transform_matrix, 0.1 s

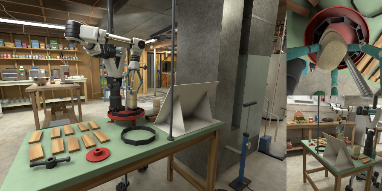R 420 -262 198, -7 -16 -98, -39 -90 17, 58, tips 0 -37 199, 30 17 199, -30 17 199. Base. Camera 1010 -973 342, -56 81 -18, 82 57 -1
matrix: 0.916 -0.394 -0.070 0.420 -0.401 -0.902 -0.159 -0.262 -0.001 0.174 -0.985 0.198; gripper: 0.058; thumb: 0.000 -0.037 0.199; index: 0.030 0.017 0.199; middle: -0.030 0.017 0.199
base: 0.000 0.000 0.000

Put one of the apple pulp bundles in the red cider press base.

matrix: 0.916 -0.396 -0.064 0.418 -0.401 -0.903 -0.154 -0.264 0.003 0.167 -0.986 0.196; gripper: 0.043; thumb: 0.000 -0.016 0.194; index: 0.010 0.001 0.193; middle: -0.010 0.001 0.193
